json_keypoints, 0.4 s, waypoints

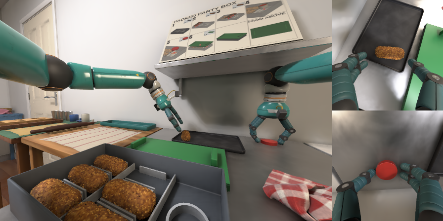R 724 -157 17, 11 2 -99, 0 100 2, 55, tips 0 -37 145, 12 36 146, -12 35 147. L 637 181 62, 19 -53 -83, -96 -29 -3, 92, tips 0 55 145, 12 -54 147, -12 -54 147. Base. Head 24 4. Camera 177 37 159, 91 40 -7, 40 -92 0
{"right": {"points": [710.5, -159.4, 136.6, 724.0, -194.7, 16.7, 724.1, -119.5, 18.2], "thumb": [0.0, -36.6, 145.4], "index": [11.5, 36.2, 146.3], "middle": [-11.5, 35.2, 146.6]}, "left": {"points": [614.4, 243.7, 161.5, 583.2, 164.6, 60.1, 690.0, 196.7, 63.6], "thumb": [0.0, 54.9, 145.2], "index": [11.5, -53.7, 146.7], "middle": [-11.5, -53.7, 146.9]}, "base": [0.0, 0.0, 0.000], "head": [0.415, 0.069]}

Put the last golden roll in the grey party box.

{"right": {"points": [710.6, -160.7, 135.4, 724.4, -189.9, 15.8, 724.7, -127.7, 16.8], "thumb": [0.0, -29.3, 145.4], "index": [11.5, 29.7, 146.3], "middle": [-11.5, 27.9, 146.7]}, "left": {"points": [613.7, 243.1, 161.7, 582.5, 164.0, 60.3, 689.4, 196.2, 63.8], "thumb": [0.0, 55.4, 146.1], "index": [11.5, -54.0, 146.6], "middle": [-11.5, -53.6, 146.8]}, "base": [-0.2, -0.3, 0.000]}
